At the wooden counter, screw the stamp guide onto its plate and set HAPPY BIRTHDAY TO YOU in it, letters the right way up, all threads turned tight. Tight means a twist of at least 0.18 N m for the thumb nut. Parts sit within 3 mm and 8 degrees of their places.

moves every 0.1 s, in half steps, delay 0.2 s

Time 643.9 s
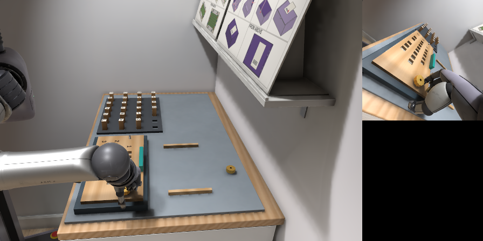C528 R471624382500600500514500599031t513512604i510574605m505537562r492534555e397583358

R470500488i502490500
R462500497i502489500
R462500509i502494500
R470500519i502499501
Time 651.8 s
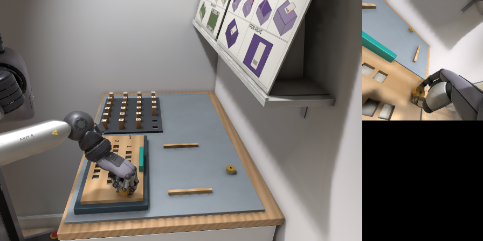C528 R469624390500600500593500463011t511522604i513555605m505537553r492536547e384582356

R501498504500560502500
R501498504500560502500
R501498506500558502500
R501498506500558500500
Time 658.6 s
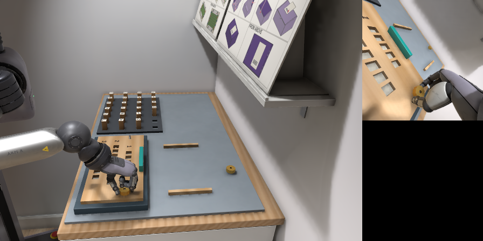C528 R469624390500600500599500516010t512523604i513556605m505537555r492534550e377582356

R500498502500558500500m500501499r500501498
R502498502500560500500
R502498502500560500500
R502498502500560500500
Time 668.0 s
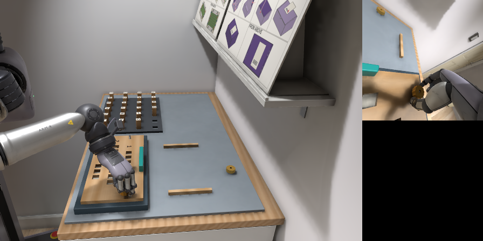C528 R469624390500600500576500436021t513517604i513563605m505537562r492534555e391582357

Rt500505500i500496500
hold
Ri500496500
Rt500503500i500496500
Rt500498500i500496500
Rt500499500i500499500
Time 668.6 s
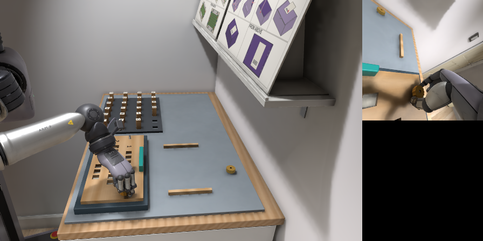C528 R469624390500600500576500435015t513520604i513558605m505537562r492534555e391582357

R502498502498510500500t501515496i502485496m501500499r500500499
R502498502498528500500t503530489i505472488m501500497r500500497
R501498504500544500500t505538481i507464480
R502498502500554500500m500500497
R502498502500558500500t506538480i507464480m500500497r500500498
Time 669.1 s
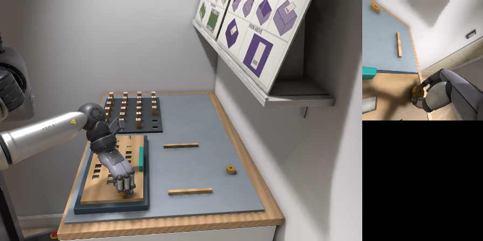C528 R469624390500600500568500426011t512523604i512556605m506537559r492534553e395581357

R500498502500558502500r500500498
R500498502500548500500t510537480m500500497r500500498
R498498500500530500500
Rt515537480i505465480m500500498r500500498
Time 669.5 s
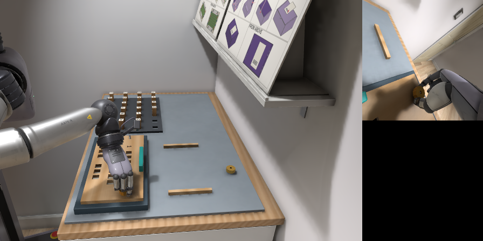C528 R469624390500600500538500407009t504524603i515555605m506537556r492534550e404579360

hold
R498498502t517537480m500501498r500501498
hold
R498498502500502502500
R498498502500514502500t518538480i505466481r500501499
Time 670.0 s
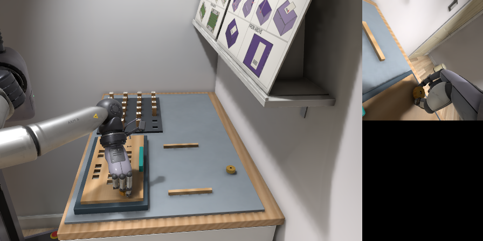C528 R469624390500600500535500406010t505524603i515555605m506537553r492535548e406579360

R498498502500528500500
R498498502500540500500t518538479
R500498502500542500500
R502498502500544500500
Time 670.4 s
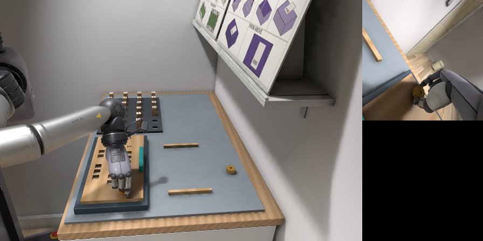C528 R469624390500600500523500403011t511523604i513555605m506538553r492536547e409578361

R502500502500542500500
R502500502500530500500
hold
hold
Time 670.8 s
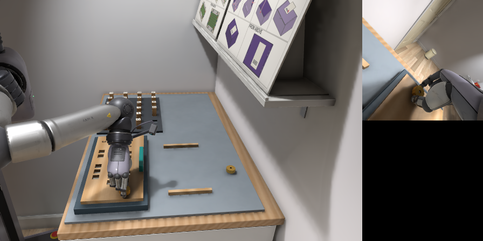C528 R469624390500600500499500400011t513523604i513555605m506538553r492536547e413576363

hold
R502498502500498500500t509531487i505473488
R502498502498494500500t503511497i501490497
R500498502498490500500t500499500i500501500
R500498502500490500500t500498500i500502500
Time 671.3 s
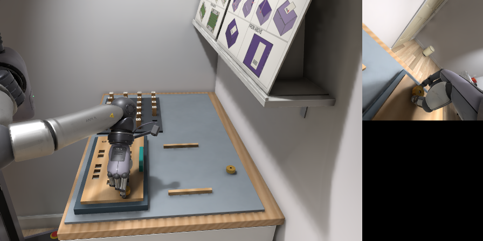C528 R469624390500600500499500400012t513523604i513556605m506538553r492536547e413576363

Rt501497500i501503500
Rt501496500i500503500
Rt501491500i500509500m500499504r500499504
Rt500493500i500506500m500498506
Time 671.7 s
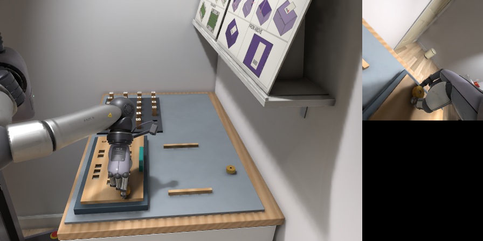C528 R469624390500600500504500400017t513519604i513560605m506538553r492536547e413577363

Rt500496500i500503500m500499506r500499505
Rm500500505r500499505
R498498502500482500500t500501500m500501504
R498498502500450500500
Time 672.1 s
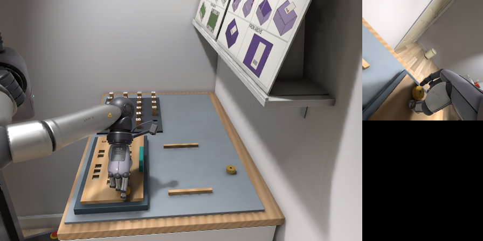C528 R469624390500600500504500400026t513513604i513565605m506536560r492534553e413577363

R498498502500422500500r500500501e440510474
R498498502500408498500
R498498502498404498500
R500498502498402498500
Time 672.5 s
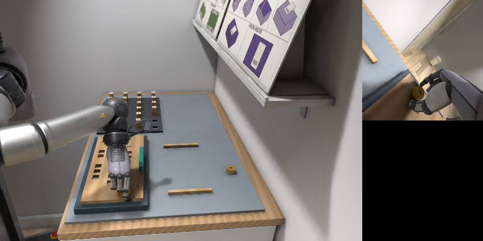C528 R469624390499600501540501408025t513513604i513565605m506537562r492534555e404578360

R500498502498402500500
R500500502500400500500
R500498502500418500500
R500498502500450498500
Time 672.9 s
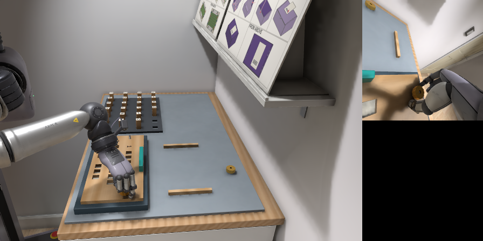C528 R469624390500600500584500445025t513513604i513565605m506537562r492534555e389581356

hold
hold
hold
hold
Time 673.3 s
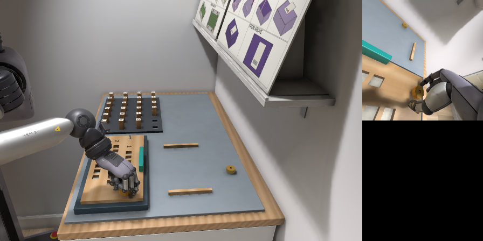C528 R469624390501600500594500465025t513513604i513565605m506537562r492534555e383582356

Rt500504500i500496500
R500500502500502502500t500505500
Ri500496500
Rt500504500i500496500
R500498502t500504500i500496500
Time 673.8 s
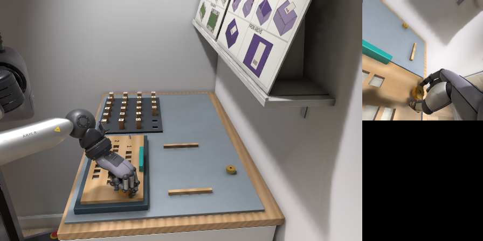C528 R469624390500600500593500464019t513517604i513561605m506537562r492534555e383582356

Rt500504500i500496500
Rt500504500i500496500
R500498502500502500500t499500500i500499500
R502498502498514500500t501515496i502485496m500500499r500500499
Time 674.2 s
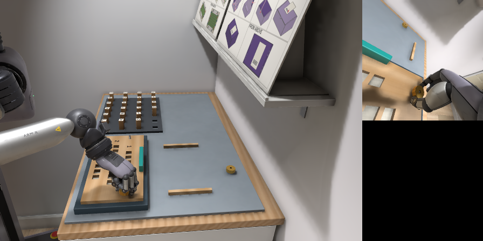C528 R469624390500600500593500464014t513521605i513558605m506537562r492534555e383582356

R501498504498528500500t503529488i505471487m500500497r500500497
R501498504498540500500t505538481i507464480
R501498504500546498500t505537481m500500497
R502498502500546498500t506538480i507464480m500500497r500500498
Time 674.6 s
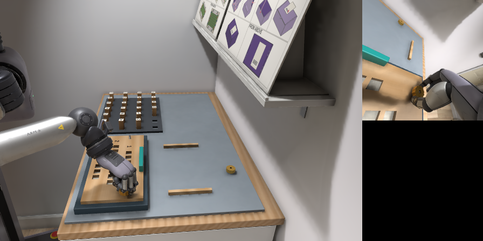C528 R469624390500600500586500449011t511523604i513556605m506537559r492534552e387581356

R500498502500544500500t508538480r500500498
R500498500500532500500t511538480m500500497r500500498
hold
Rm500500498r500500498
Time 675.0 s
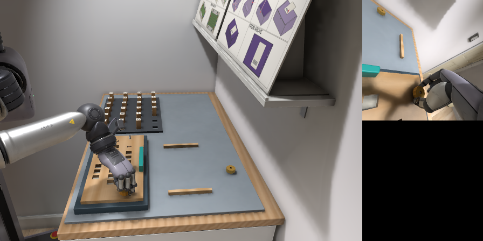C528 R469624390500600500573500432010t506524604i514555605m506537557r492534550e393580357

Rt514538480m500500498
hold
Rt515538479m500501498r500501499
R498498502500508500500
R500498502500520500500
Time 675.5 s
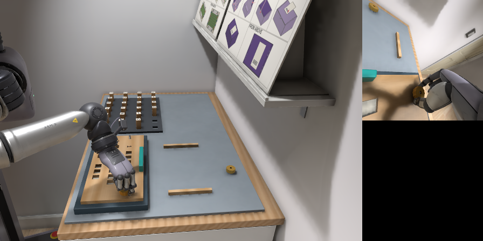C528 R469624390500600500571500430010t507523604i514555605m506538553r492534548e394580357

R500498502500532502500t515538479i506465480r500501499
R500498502500538502500
R500498500500540500500
R498498500498540500500t517538478
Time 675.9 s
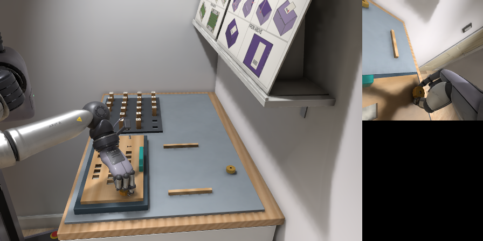C528 R469624390500600500561500420010t506524604i514555605m506538553r492536547e398580358

R498498502498532500500
R498498502500520500500
R498498502500510500500t519539478
hold
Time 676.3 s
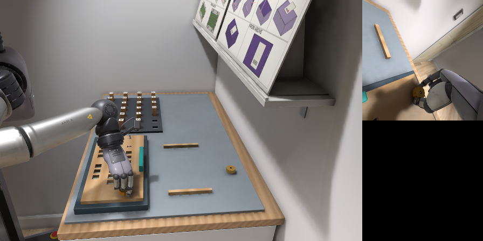C528 R469624390500600500545500411010t506524603i514555605m506538553r492536547e403579359

hold
hold
R498498502500498500500t512522493i502481493
R498498502500494500500t499500500i500499500
R498498500500492500500t500498500i500501500
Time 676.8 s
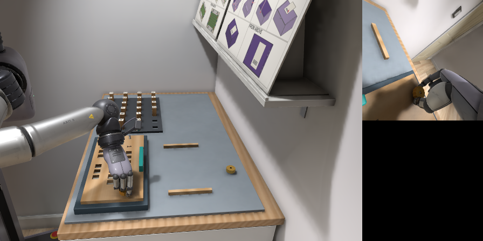C528 R469624390500600500545500411011t506523604i515555605m506538553r492536547e403579359

R498498500500492500500t500497500i499503500
R496498501500494500500t501497500i499503500
R498498502t503491500i499508500m500499502r500499502
Rt505491500i499509500m500500505r500499504
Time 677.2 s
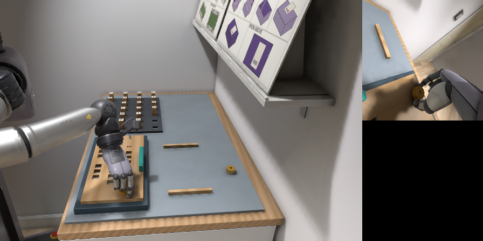C528 R469624390500600500549500413016t506520604i515559605m506538553r492536547e402579359

Rt505494501i499506500m500500505r500499505
Rt504499501i499501500m499500505r500499505
Ri499499500m499499504r500499504
R500490502m500499504
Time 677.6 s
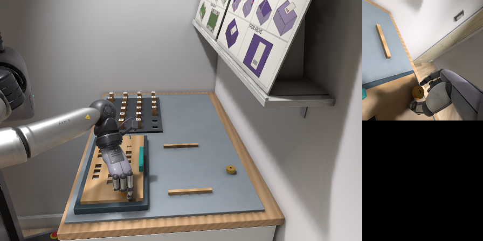C528 R469624390500600500549500413027t511512605i513566605m505537559r492534553e401579359

R500476502r500500502
R500468502
R502470502
R509480508500494500500
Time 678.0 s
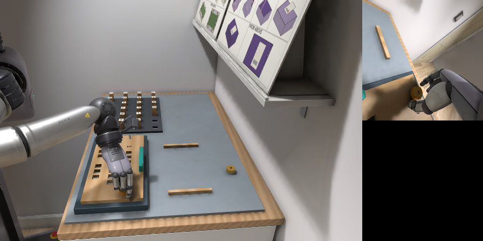C528 R469621390500600500549500413025t512513605i513565605m505536562r492534555e401579359

R524488515500488500500
R544494523500478500500
R567498533500470500500
R583500543500462500500
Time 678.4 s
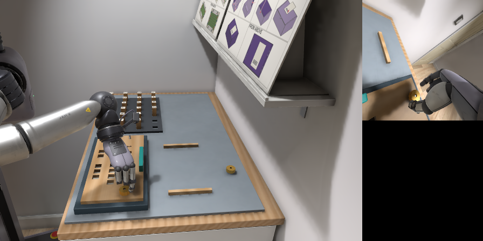C528 R474619392500600500556500417025t512513605i513565605m506536562r492534556e404578359

R592498548500458500500
R596498549500456500500
R598498550500454500500
R599498548500454498500
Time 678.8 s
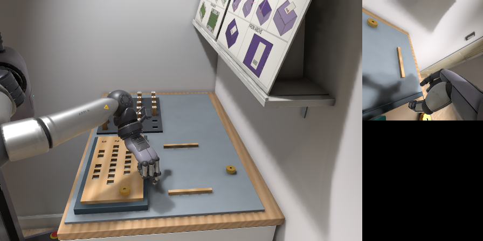C528 R487619399499600500572501431025t512513605i513565605m506536562r492534556e414575364

R597498547500454498500
R596500549500454498500e558494540
R596500549500454498500
R598500550500454498500
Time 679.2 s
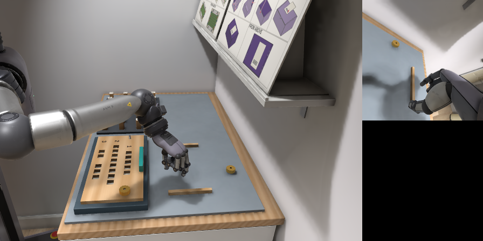C528 R507619408499600500590501456025t512513605i513565605m506536562r492534556e424572370

R598498550500454498500
R596498549500454498500
R596498549500454498500
R595498547500456498500
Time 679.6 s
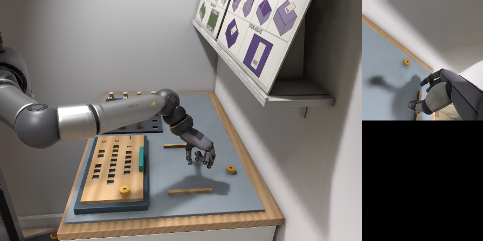C528 R524619416499600500598501482025t512513605i513565605m506536562r492534556e434571380

R591498544500458498500
R578500540500464498500
R559498530500472498500
R537502519500482498500
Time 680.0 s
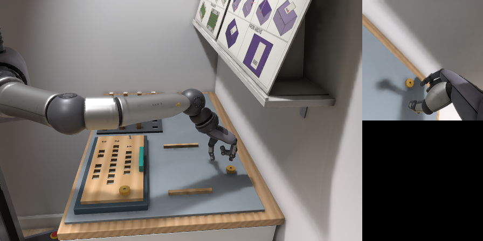C528 R539619423499600500600501506025t512513605i513565605m506536562r492534556e444571394

R518506510
R505512505500496500500
R500516502
R498516502
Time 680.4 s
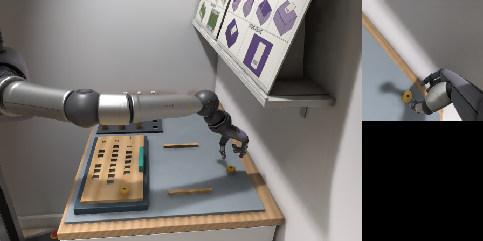C528 R543620425500600500599500512025t512513605i513565605m506536562r492534556e448573401

hold
hold
hold
hold
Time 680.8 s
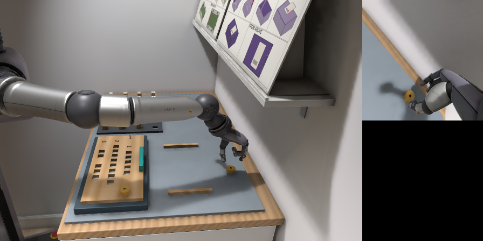C528 R543623425499600500599500512025t512513605i513565605m506536562r492534556e448574402

hold
hold
R496496499
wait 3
R496504499e497512493
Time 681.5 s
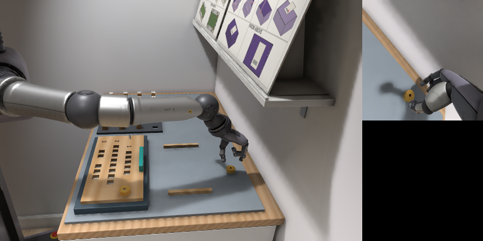C528 R542622425500600500599500512025t512513605i513565605m506536562r492534556e448574401

R494514499
R494526497
R496532499
R498530500
R498528502
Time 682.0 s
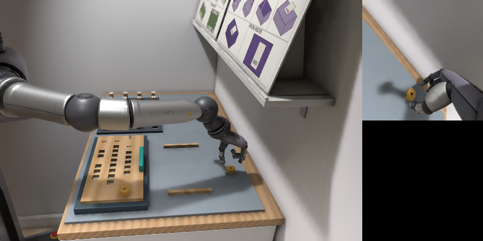C528 R542626424500600500599500512025t512513605i513565605m506536562r492534556e447576401

R498522502
R498516502
R498510502
hold
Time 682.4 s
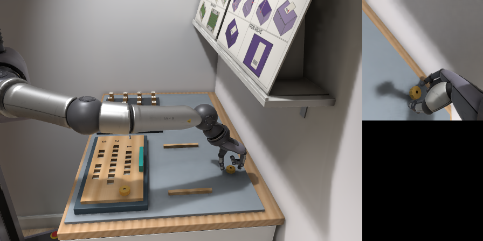C528 R542631424499600500599501512025t512513605i513565605m506536562r492534556e447578401

hold
hold
Rt501505500i500496500
R497496504i500495500
Rt501505500i500495500
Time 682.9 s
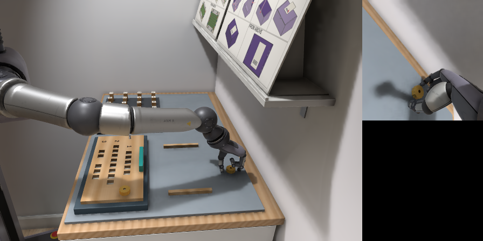C528 R542631424499600500599500512024t512514605i513565605m506536562r492534556e448578401

Rt500505500i500495500
R496498501t500505500i500495500
Rt500505500i500495500
Rt500502500i500499500
